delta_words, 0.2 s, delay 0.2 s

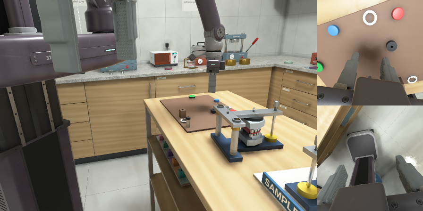R -69 22 256, 0 100 0, -44 0 -90, 94. L 219 227 861, 1 100 0, -24 0 -97, 43. Base. Camera 1187, -1 33 95, 100 3 0

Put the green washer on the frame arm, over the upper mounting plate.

R right 0 tipaway 0 L left 32 down 23 away 90 tipaway 0 open 4 B500500500
